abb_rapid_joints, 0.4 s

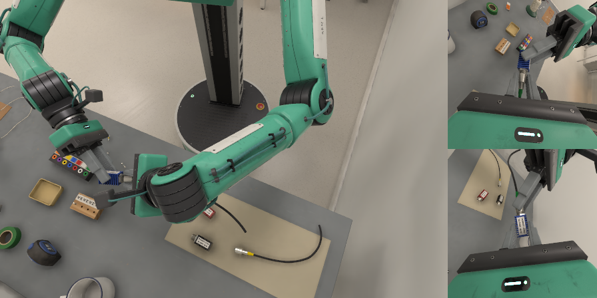R joints 49 36 -53 109 -130 49 -55, 659 -47 242, 58 65 -49, 59 8 80, 24. L joints 56 16 -40 77 89 -89 152, 660 7 243, -16 -73 -66, -93 -13 36, 17. Torso joints 712. Base. Camera 769 273 766, -38 -15 -91, -22 97 -7
T_ROB_R: MoveAbsJ [48.8,35.8,-52.8,109.2,-130.0,48.6,-54.9], vmax, fine, tool0;
T_ROB_R: g_MoveTo 24.2;
T_ROB_L: MoveAbsJ [56.2,16.4,-39.9,77.1,88.8,-89.2,151.5], vmax, fine, tool0;
T_ROB_L: g_MoveTo 17.0;
Set_torso [712.3];
Set_base [0.0,0.0,0.0];

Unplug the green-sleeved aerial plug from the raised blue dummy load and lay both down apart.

T_ROB_R: MoveAbsJ [37.4,35.0,-48.9,110.8,-149.8,29.5,-60.3], vmax, fine, tool0;
T_ROB_R: g_MoveTo 0.0;
T_ROB_L: MoveAbsJ [58.6,9.9,-36.9,57.4,103.3,-101.4,162.4], vmax, fine, tool0;
T_ROB_L: g_MoveTo 0.0;
